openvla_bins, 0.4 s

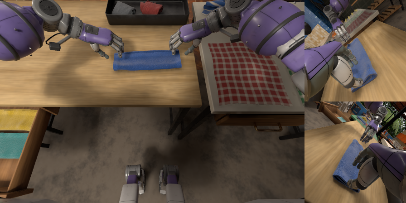R 117 -205 552, -21 32 92, -97 -1 -22, 41, tips 15 19 124, 21 75 125, 4 75 125, -12 75 121. L -160 -189 545, 20 30 93, -98 12 17, 41, tips 15 -19 124, 21 -75 125, 4 -75 125, -13 -76 121. Base. Head 0 66. Camera 1286, 0 -41 -91

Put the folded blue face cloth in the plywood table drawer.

127 126 147 128 128 130 108 128 128 128 128 128 128 128 128 128 128 128 128 132 126 148 128 128 128 109 128 128 128 128 128 128 128 128 128 128 128 128 128 128 128 128 128
